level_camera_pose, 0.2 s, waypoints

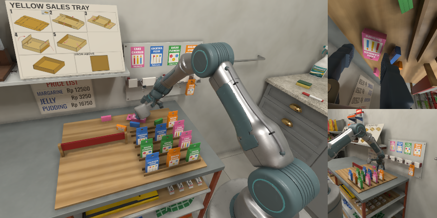R -99 646 842, -50 86 4, -9 -1 -100, 68. Base. Camera 1507, 4 57 82, 100 -7 0
R475661461450586504491499400068 B500500500

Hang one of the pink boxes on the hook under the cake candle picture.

R473666461449586504492500400068
